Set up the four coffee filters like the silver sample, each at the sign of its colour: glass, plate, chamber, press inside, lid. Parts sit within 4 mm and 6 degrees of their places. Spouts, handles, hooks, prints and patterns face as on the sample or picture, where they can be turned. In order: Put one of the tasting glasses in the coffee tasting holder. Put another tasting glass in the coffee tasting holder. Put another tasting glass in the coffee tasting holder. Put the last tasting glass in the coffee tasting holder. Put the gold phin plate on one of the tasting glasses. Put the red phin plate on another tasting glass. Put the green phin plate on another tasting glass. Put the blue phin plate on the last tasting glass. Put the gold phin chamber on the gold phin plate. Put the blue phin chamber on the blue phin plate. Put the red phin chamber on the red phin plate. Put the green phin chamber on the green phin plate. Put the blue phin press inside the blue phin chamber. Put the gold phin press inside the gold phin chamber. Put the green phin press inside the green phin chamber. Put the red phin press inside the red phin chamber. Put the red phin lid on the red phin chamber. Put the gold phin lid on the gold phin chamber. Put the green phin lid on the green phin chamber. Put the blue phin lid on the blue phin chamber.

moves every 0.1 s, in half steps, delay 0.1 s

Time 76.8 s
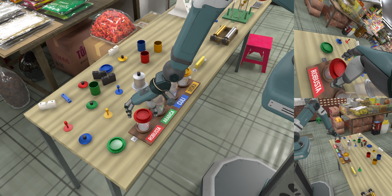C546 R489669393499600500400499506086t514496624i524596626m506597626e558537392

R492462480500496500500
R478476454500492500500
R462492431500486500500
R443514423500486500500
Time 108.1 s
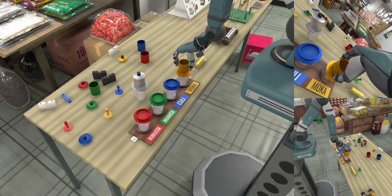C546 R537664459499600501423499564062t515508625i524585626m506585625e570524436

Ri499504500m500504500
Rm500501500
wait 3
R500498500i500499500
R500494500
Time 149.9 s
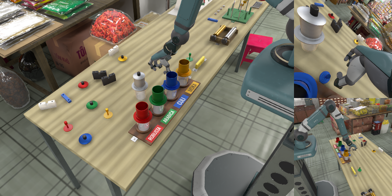C546 R510678464510599489420514559025t516519607i516575609m507543574e556540439

R513506480498490492500t501503499i501495499m500500501
R512506482500492493500t501503499i501493498
R511508483501494496500m500500501
R511510483499496497500
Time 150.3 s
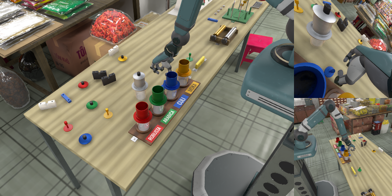C546 R513680460515598490418518554019t517523606i517570608m506543575e555539438

R510512485t500501500
R509512487500498500500t499499500i500499500
R508514488t500501499i501497499m500500498
R506512492t500500499i500499500m500500499
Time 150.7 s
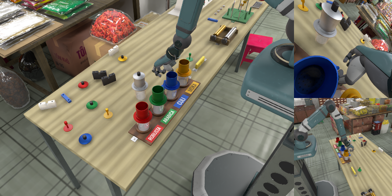C546 R515682457516598490417519552018t517523606i517569607m507543574e554541437

R503510495t501501500i500501500
Rt500501501m500500501
hold
hold
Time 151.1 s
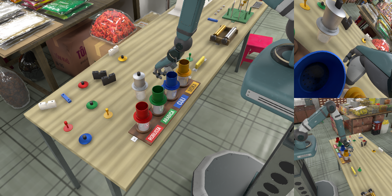C546 R515684457516598490417519552017t517525607i517570607m507543574e553542437

R500512500t500505500i500495500
R500522500
R500522500
R500512500i501495500
R500504500
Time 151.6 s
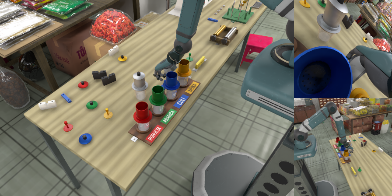C546 R515687457516598490417519552010t517529607i518565607m507543574e552545438

Rt500497500i500495500
Ri500495500
Rt500497500i500495500
Ri500495500
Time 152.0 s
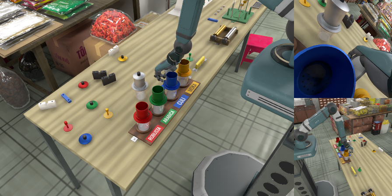C546 R515688457516598490417519552009t517527606i518559608m507543574e552545438

Ri500495500
Ri500495500
Ri500497500
Rt500503499i500499499m500500499
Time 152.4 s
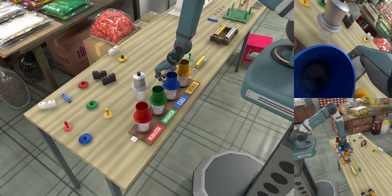C546 R515687457516598490417519552007t517526607i519554608m507543574e552545438

Rt500504499i500499498m500500497
Rt501504499i501498498
Rm500500497
Rm500500497
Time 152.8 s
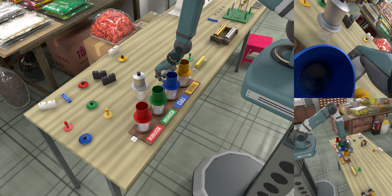C546 R515687457516598490417519552005t517529606i519555608m507544572e552545438

Rt500501499m500500497
Rm500500497
hold
R502496501
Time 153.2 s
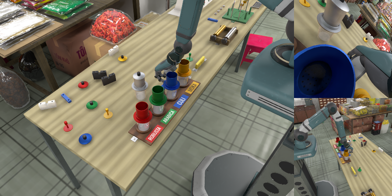C546 R515687457516598490417519552005t518529606i519555608m507544568e552545438

R502478501
R500452500m500501499
R500424500
R501406498t500501500i500497499
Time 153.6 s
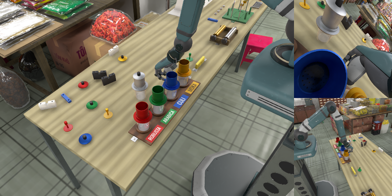C546 R515681457516598490417519552005t518529606i519554607m507544567e556537436

R502398497500498500500
R503396492
R504396486500496500500i500496498
R507400476502496501500
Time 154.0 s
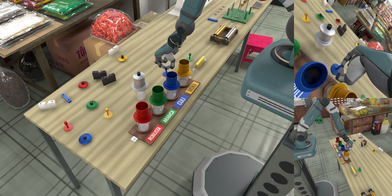C546 R516660456515598491416518552005t518530606i519554608m507545567e568521428

R512412460504494508500
R517430446507490512500
R520466434509488516500
R520502434508488517500
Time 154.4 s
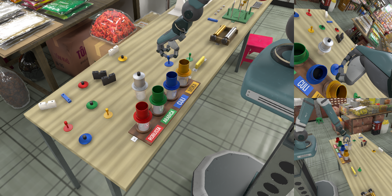C546 R518643448510599495413511547004t518530606i519553608m507544567e579511418

R514526450508490517500
R508530469507494514500
R503520485505498511500
hold
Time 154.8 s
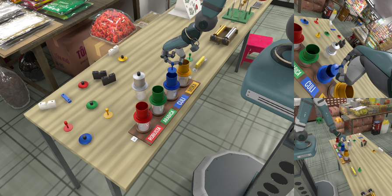C546 R521648439498600501409498542004t518530606i519553608m507544567e576513417

hold
R500500500500500500500
hold
R500506500
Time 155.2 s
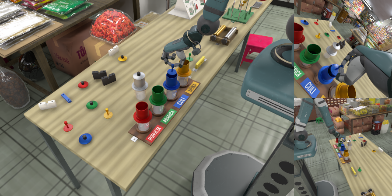C546 R521648439497600502409497542004t518530606i519553608m507544567e576513417

R499512502
R499526502
R499536502
R502544501
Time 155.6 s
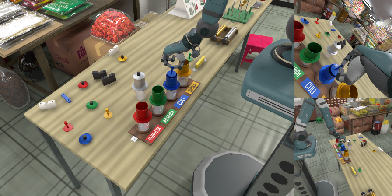C546 R521653439497600502409497542004t518530606i519553608m507544567e571516419

R502542501
R500534500t499502499
R500522500
R501510498
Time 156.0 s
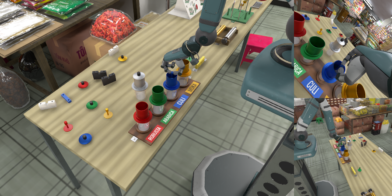C546 R521660439497600502409497542004t517530606i519554608m507544567e565522422

hold
hold
Rt500501500i501498499
Rt501500500i500499500
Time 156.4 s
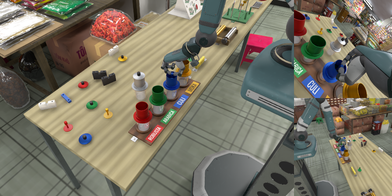C546 R521660439497600502409497542004t517530606i519554608m507544567e564522423

R500498500t500497501i500502500
Rt499495500i499504499
R500496500t499495501i499505499
R500494500t500498499i499509499m500500502
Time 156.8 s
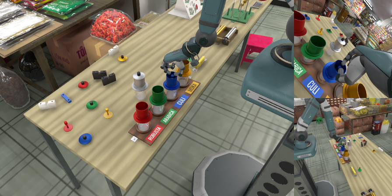C546 R521660439497600502409497542010t517526607i518557608m507544567e565521422

Rt501503499i499507500
Rt501505499m500499505
Rm500499505
Rm500499505
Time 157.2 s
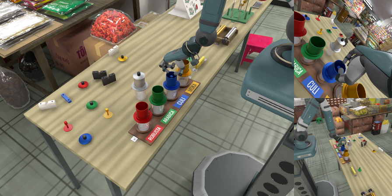C546 R521659439497600502409497542010t517529606i518564608m507544570e565521422

R500498500t499495501i499505500
R500488500
R500476500t499495500
R494462498
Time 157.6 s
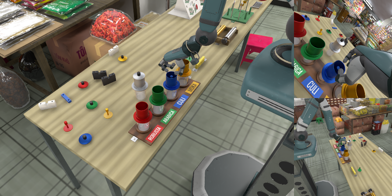C546 R521657439497600502409497542016t517525607i517569608m507543574e567519421

R480456494500496500500
R449468483500490500500
R420488473500484500500
R402510466498482499500
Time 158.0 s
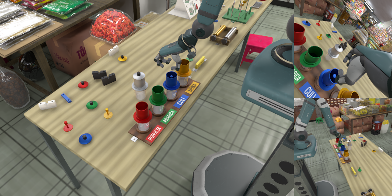C546 R512651436497600501407497537017t517524606i517569608m507543574e569516417

R395520463498484499500
R394528461500484500500
R397534460499484502500
R397540460499486502500
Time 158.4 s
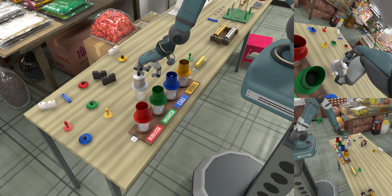C546 R493655429498600501404498527017t517524606i517569608m507543574e561522415

R398542461499488502500
R399546464499488502500
R402548463501490503500
R403552465501490503500
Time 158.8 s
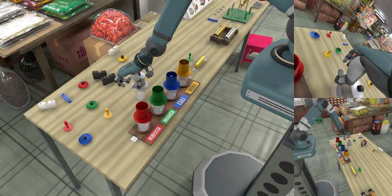C546 R470666421498600501402498517017t517524606i517569608m507543574e545538411

R407556467499492502500
R415562470500492500500
R424564473501494503500
R448554480501496503500
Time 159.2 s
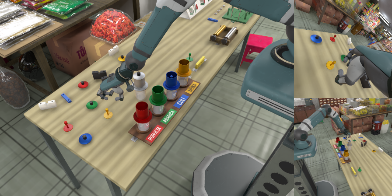C546 R452678415498600500401498512017t517524606i517569608m507543574e536556408

R472542488
R489522495
hold
hold
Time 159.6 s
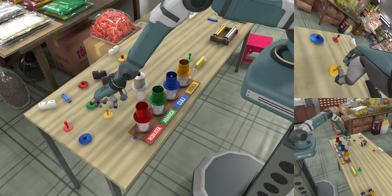C546 R448683413497600500401497511017t517524606i517569608m507543574e533563408

R502502501500500500500
Rt501505500i501495500
R502512501
R502520501i501495500
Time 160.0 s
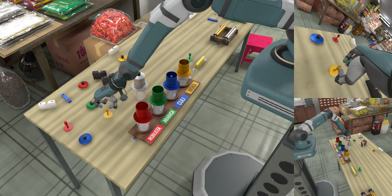C546 R448684413497600500401497511012t517527607i518566608m507543574e533563408

R502520501i500495500
R499512502t500501500i500495500
R500506500t500502500i500495500
Rt500503500i501495500
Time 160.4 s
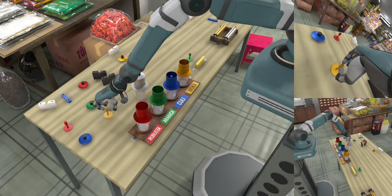C546 R448687413497600500401497511007t517530607i518560608m507543574e533566408

Rt500504500i501495500
Rt500504500i501495500
Rt500501500i500499500
Rt500501498i500498498m500500499
Rm500500497
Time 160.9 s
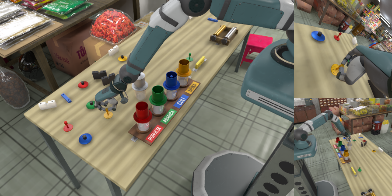C546 R448687413497600500401497511003t517532607i519557609m507543574e533566408

Rt501503498i501496498
R500494500m500500497
R502472501m500500497
R506446502m500500497
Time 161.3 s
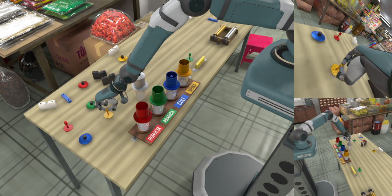C546 R448687413497600500401497511001t518533606i519557608m507543571e533564408

R521422502m500500497
R538406501
R558406503500502500500
R575412507
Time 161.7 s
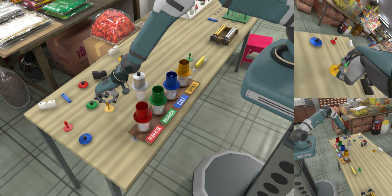C546 R453670414497600501401497511001t518534606i519556608m507543567e540547408

R586426512501504498500
R593434516499506497500
R599444521499508497500
R602450524500508500500
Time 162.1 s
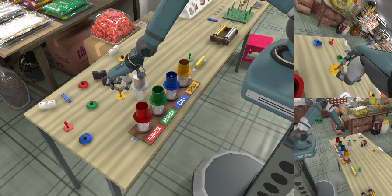C546 R471655416497600500401497515001t518534606i519556608m507543567e553529408

R603460533501510498500
R604466538499512497500
R603470547499516497500
R603474552499518497500
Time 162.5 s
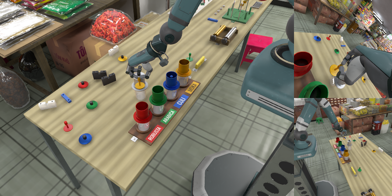C546 R492647422497600501402497522001t518534606i519556608m507543567e566517410

R600480559501520498500
R597484564501522498500
R595490570501524498500
R592494575501528498500
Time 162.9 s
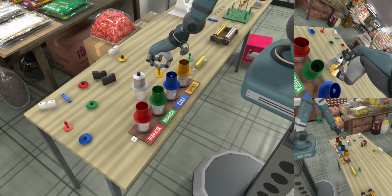C546 R511643434497600501407497536001t518534606i519556608m507543567e578511414

R589500583501530498500
R584504587501532498500
R578512588501532498500
R570520583501530498500
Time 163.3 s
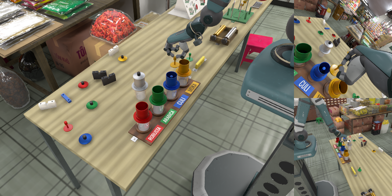C546 R528643449497600501416497554001t518534606i519556608m507543567e584509420

R550528562501522498500
R530528542501512498500
R514518522501506498500
R508506510
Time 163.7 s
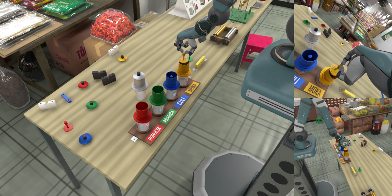C546 R537648460498600502424497564001t518534606i519556608m507543567e583512426

hold
hold
hold
hold
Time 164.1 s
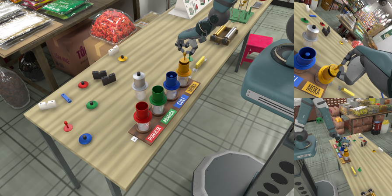C546 R537648461498600502424497565001t518534606i519556608m507543567e583512426

R501506503
R501514503
R502526501
R502536501
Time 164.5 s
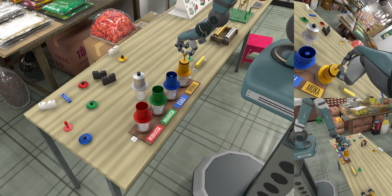C546 R537651461498600502424497565001t518534606i519556608m507543567e581514428

R500542500
R500544500t499501500i500496498m500501499
R500534500
R500522500
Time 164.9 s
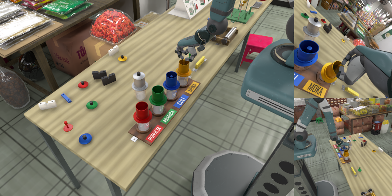C546 R537659461498600502424497565001t518534607i519556608m507544566e574520434

R500510500
Rm500500501
hold
hold
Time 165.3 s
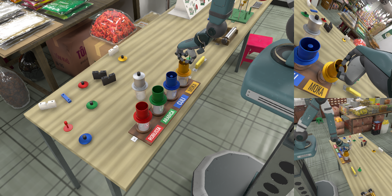C546 R537661461498600502424497565001t518533607i519555608m507544567e573521435

Rm500500501
Rt500501499i501498499
Rt500500499i500499500
R500498500t500498500i500502500m500500499
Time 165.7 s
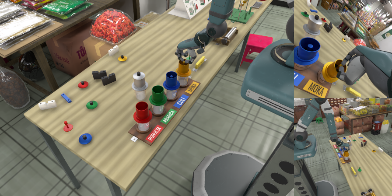C546 R537660461498600502424497565001t518533607i519556608m507544568e573521435

Rt500496500i499504500
R500496500t500494502i499508500m500500501
R502496501t500498500i499507500m500500504
R502496501m500500505
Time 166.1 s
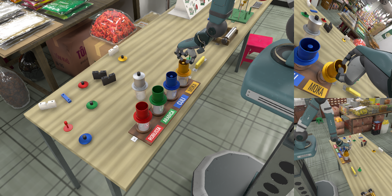C546 R537660461498600502424497565010t518528608i518562608m507544568e573521435

Rm499500505
R500498500
hold
Rm500500501
R500496500t499494501i499505500m500500501
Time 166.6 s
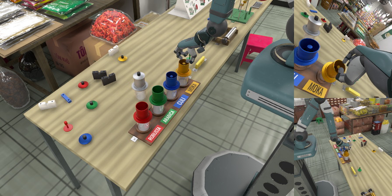C546 R537659461498600502424497565009t518529607i518564608m506544573e574520434

R500486500
R501476503499502502500t500496500
R504472512499504502500t500499499
R511478531500508500500
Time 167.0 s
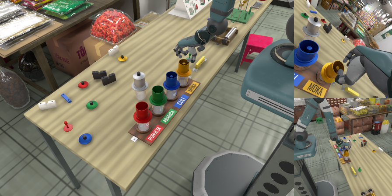C546 R537657461498600502424497565017t517524608i517569608m506544574e576518433

R519500558500516500500
R526524580500520500500
R532542593500522500500
R533548599500522500500
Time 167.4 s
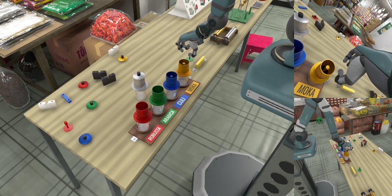C546 R541658474498600502433497574017t517524607i517569608m506544574e578521440

R533552599500522500500
R534554597500520500500
R534558597502520501500
R533560594502518501500
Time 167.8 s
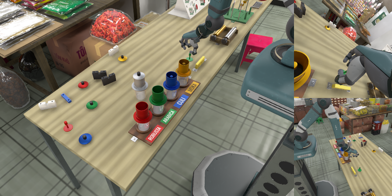C546 R547668493498600502445498583017t517524607i517569608m506544574e579532454

R532560589503516499500
R528556577501512498500
R521546555500508500500
R512532532502506501500
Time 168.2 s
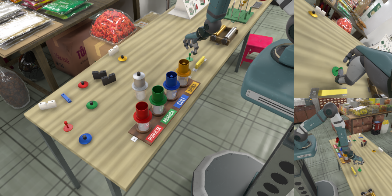C546 R553680510499600502454498589017t517524607i517569608m506544574e581544465

R507516514
hold
hold
hold
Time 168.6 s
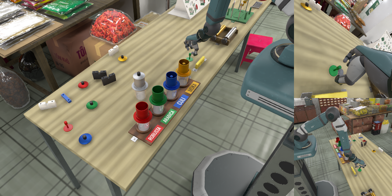C546 R554684513498600503456497590017t517524607i517569608m506544574e581547466

R500510500t501505500i501495500
R500520500
R500520500i501495500
R498512499i501495500
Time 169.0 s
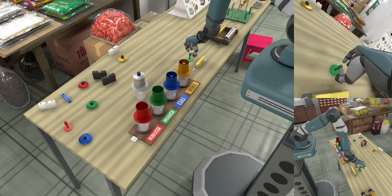C546 R554686513498600503456497590011t518529607i518565608m506544574e581549468

Ri500495500
R500502500t499502500i500495500
Rt499503500i500494500
Rt500504500i501494500
